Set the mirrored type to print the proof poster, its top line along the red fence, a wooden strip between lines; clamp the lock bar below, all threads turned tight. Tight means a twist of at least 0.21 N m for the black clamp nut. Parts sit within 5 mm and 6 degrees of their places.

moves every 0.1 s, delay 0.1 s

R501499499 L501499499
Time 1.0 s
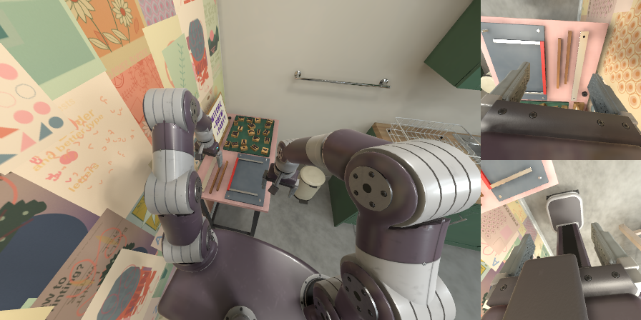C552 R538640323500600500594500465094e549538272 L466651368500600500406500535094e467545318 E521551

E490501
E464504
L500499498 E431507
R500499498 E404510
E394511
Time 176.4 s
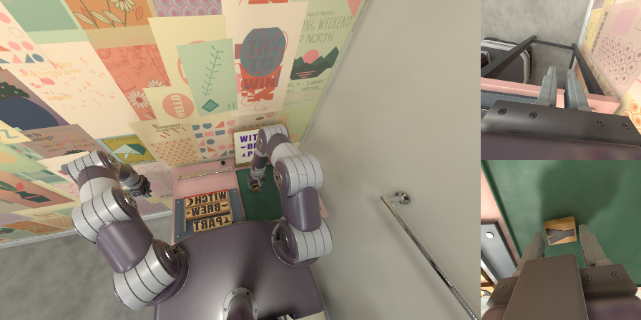C555 R525716355500600500594500534058e528592335 L376706338500600500479500598017e401591306 E488554

R501511499
R501505499
R501501499500500500460
R500499499500500500460
R500499499500500500460
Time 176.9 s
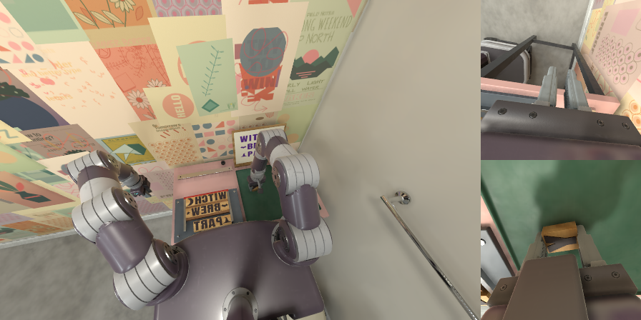C555 R525721355501600500594500534049e528597336 L376706338500600500479500598017e402591306 E488554

R501499499500500500490
R501499500500500500490
R501499500501500500490
hold
hold
hold
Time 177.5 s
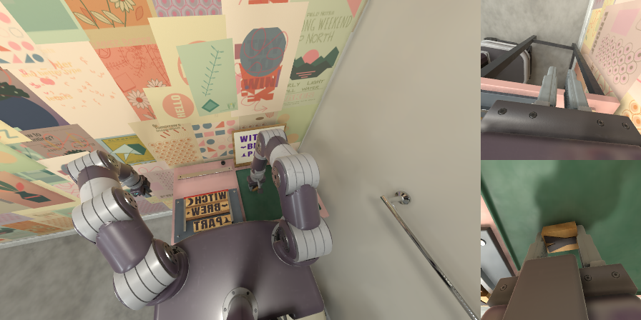C555 R525721355501600501594499534049e528597336 L376706338500600500479500598017e402591306 E488554

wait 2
R501487499
R498475498500501500500
R487469490499507500500
R474471480499515500500
R460482472500522501500
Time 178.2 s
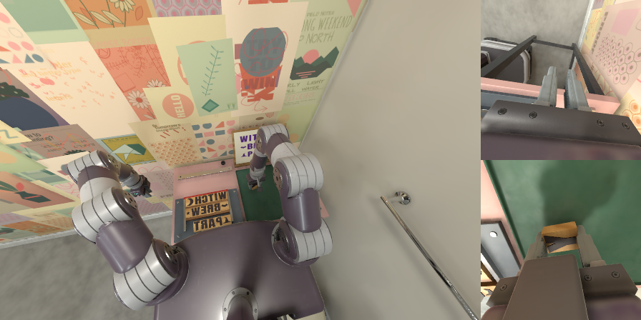C555 R522712354501600501595499530049e526589333 L376706338500600500479500598017e401591306 E488554

R452493467500527501500
R449499464499529501500
R448500463499529501500
R448500462499529501500
R448500463500530501500
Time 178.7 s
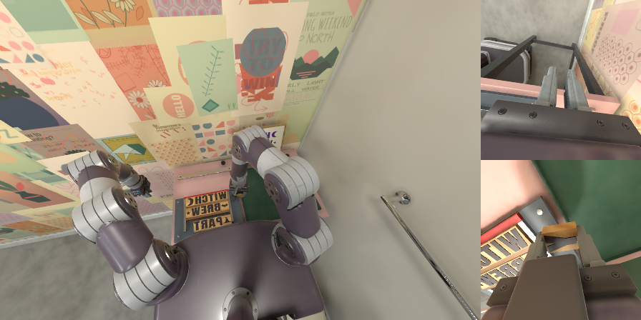C555 R499708338501600501599499483049e507584322 L376706338500600500479500598017e402591306 E488554

R449500463500530501500
R449500462499529501500
R448499463499529502500
R448499463499530502500
R449500463499530501500
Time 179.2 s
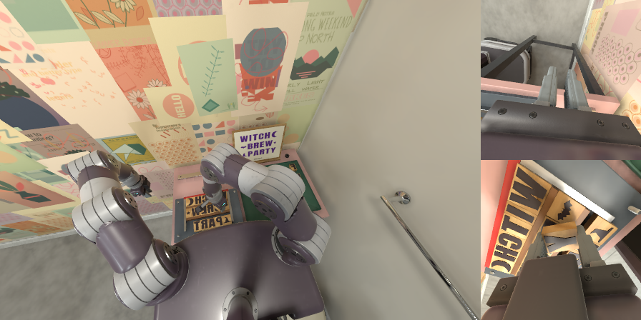C555 R471708320502600501576499436049e489585306 L377706338500600500479500598017e402591306 E488554

R449500463500529501500
R449499463500529501500
R452499465499527501500
R462500472499522501500
R475500481500515501500
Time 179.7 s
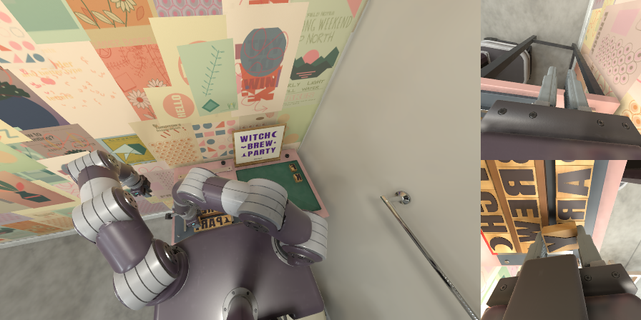C555 R442708301502600500530499405049e475592288 L377706339500600500479500598017e402591307 E488554

R488499490500508501500
R496499496
hold
hold
R500508499
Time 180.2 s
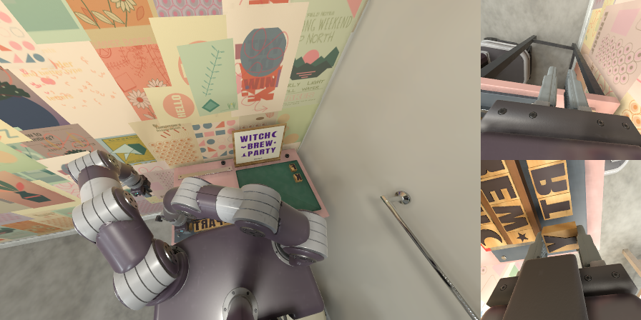C555 R437708298501600500520500402049e473593286 L377706339500600500479500598017e402591306 E488554

R500515499
R500516499
R501510500
R502505500
R504503500
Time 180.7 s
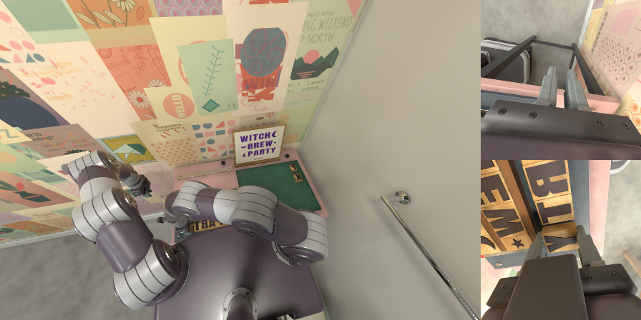C555 R437714298501600500520499402049e472599287 L377706339500600500479500598017e402591306 E488554

R503504499
R502507499
R501507499
R501506500
R500503500
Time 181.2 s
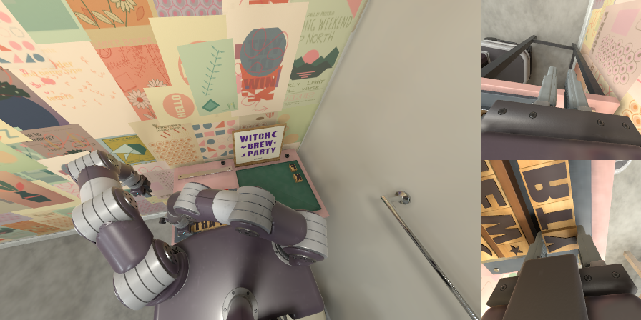C555 R437718298501600500520499402049e472602287 L377706339500600500479500598017e402591306 E488554

hold
hold
hold
hold
R502499499500500500510
R502499499500500500506
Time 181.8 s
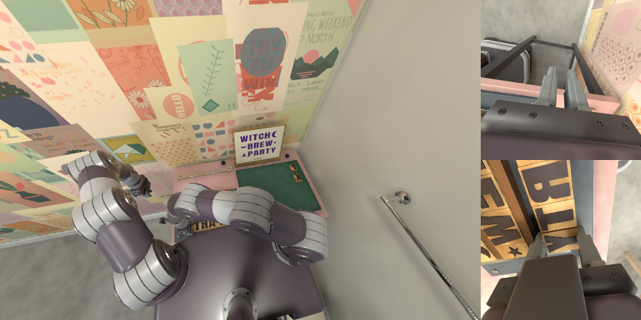C555 R437718298501600500520500402054e472602287 L377706339500600500479500598017e402591306 E488554

R501499499
hold
R501497499
R501488499
R503480497
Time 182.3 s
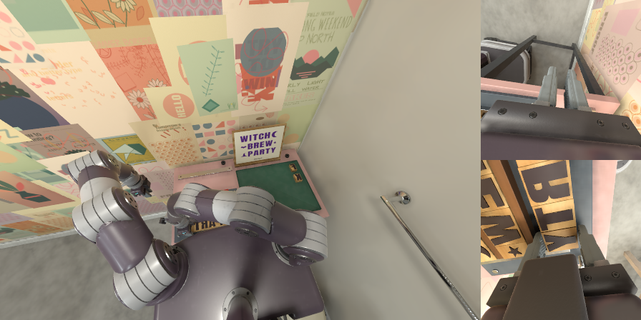C555 R437718298501600500520499402055e472602287 L377706339500600500479500598017e402591306 E488554

R510479486
R519485474
R520493472
R516499478
R509501488
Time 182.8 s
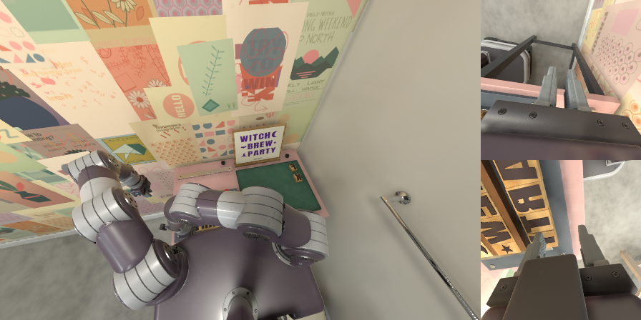C555 R444711288500600500520500402055e474591281 L377706339500600500479500598017e402591307 E488554

hold
hold
R501499500500500500462
hold
hold
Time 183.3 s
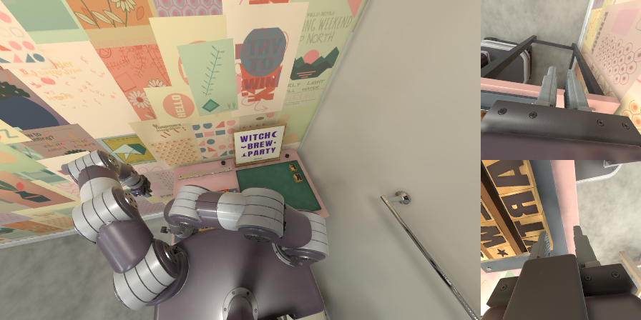C555 R445711287501600500520500402017e474591280 L377706339500600500479500598017e402591306 E488554

hold
R501501499
R501507499
R501514499
R501516499
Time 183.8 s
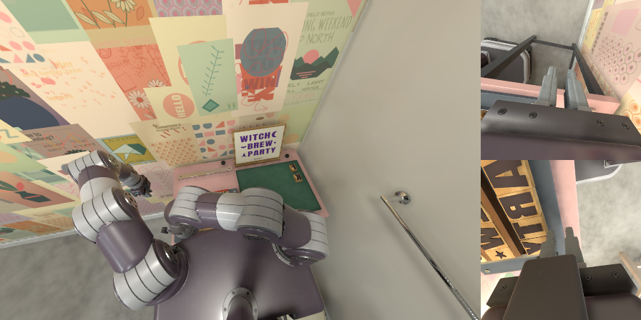C555 R445714287501600500520500402017e473594280 L377706339500600500479500598017e402591307 E488554

R502513500
R500507507
R498502514
R498499514
R499499508
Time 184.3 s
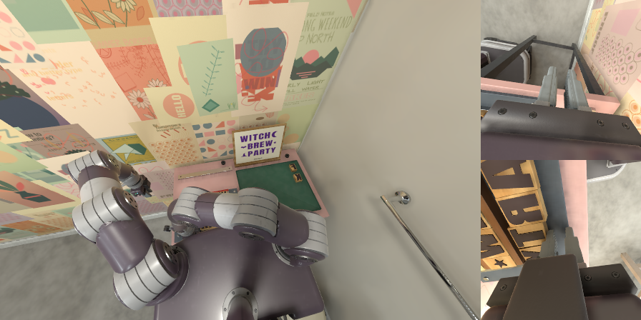C555 R444718291501600500520499402017e473598283 L377706339500600500479500598017e402591307 E488554

R504499495
R510499485
R522499488
R534499498
R542499506
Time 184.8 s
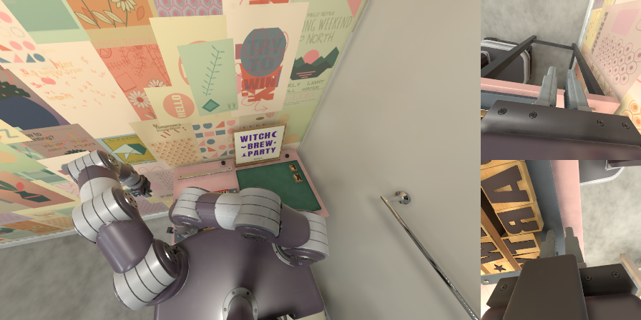C555 R450718288501600500521500402017e474596282 L377706339500600500479500598017e402591307 E488554

R540500510
R524500514
R507500516
R499499513
R499499506
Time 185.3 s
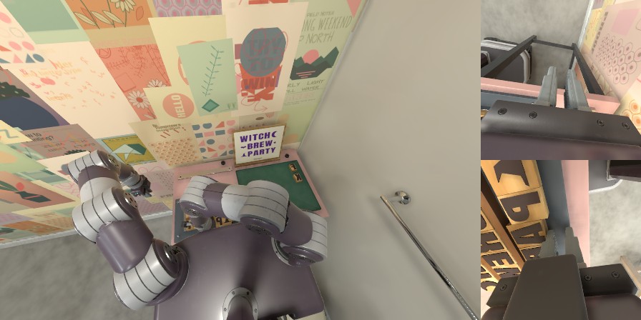C555 R462718295501600500520499402017e478593289 L377706339500600500479500598017e402591306 E488554

R503499494
R509499486
R523499489
R535499498e512496505
R543500506e525498510 Le500501501
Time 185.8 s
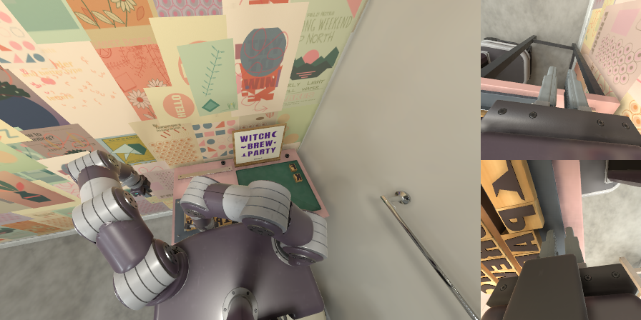C555 R470718292501600500521500402017e481592288 L377706339500600500479500598017e402591307 E488554

R542500510
R526499514
R507499516
R497499513
R498499506
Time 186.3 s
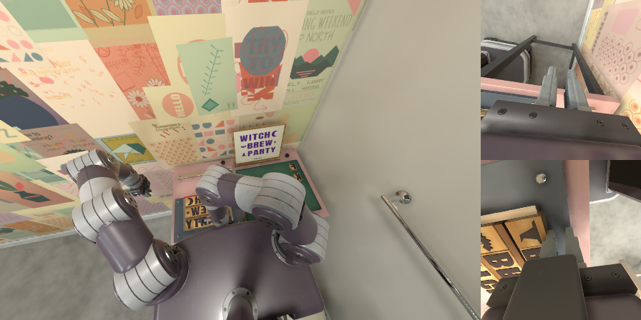C555 R481717298500600500520500402017e487591294 L376705339500600500479500598017e401590306 E488554

R502499494
R503499486
R504499487
hold
hold
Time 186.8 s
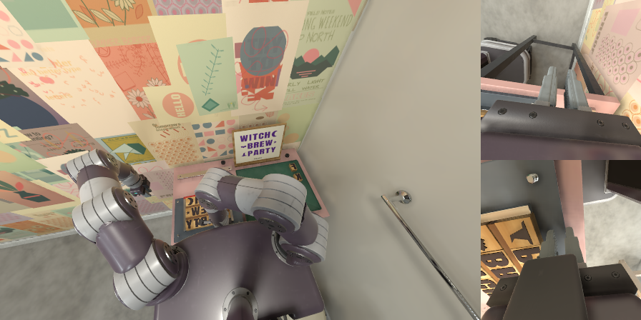C555 R481717295501600500520500402017e487590292 L377705339500600500479500598017e402590307 E488554

hold
R501487500e509489497
R501474502e519478494
R501471516e522476505
R502476533e518482518 L503498500500500501525
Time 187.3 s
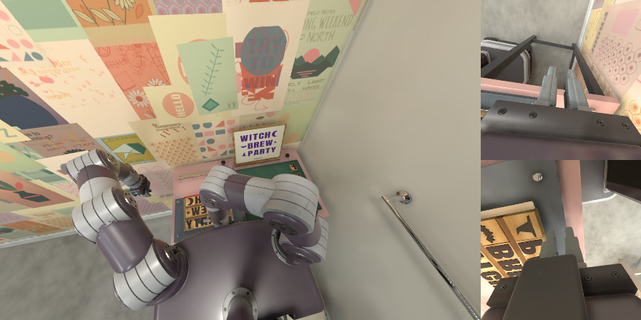C555 R482710296500600500521500402017e491586290 L377705339500600500479500598017e402590306 E488554

R502487550e514493531 L508500508
R503497561501500500500 L515503518501500500500
R504501565 L525504529502500500500
R504501565502500500525 L534504538502500501500
R504501565 L539505542502500501500
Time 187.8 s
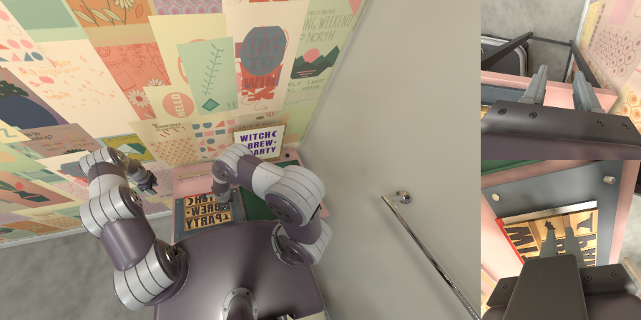C555 R483706324500600500520500402017e499583305 L384706347500600502479498598042e406592310 E488554

R504501565503500500500 L539505543503500500500
R503501565 L538505542
R503501565503500500500 L536505540502500500500
R502502565503500500500 L528504531
R502502565 L519502521
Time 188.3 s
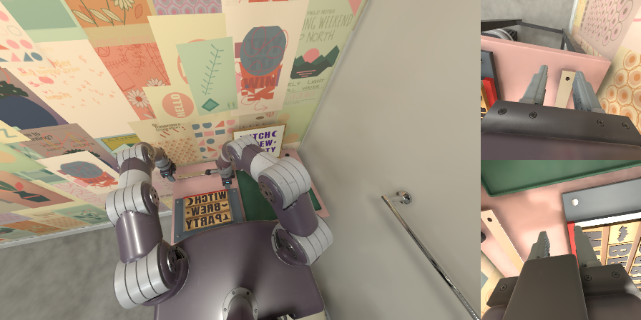C555 R484707361500600502520502402042e505594324 L404710370499600504479496598042e422602321 E488554

R501503564 L510500511
R501503560502500501500
R501503547 L501499499
R501501533
R500500517502500500500
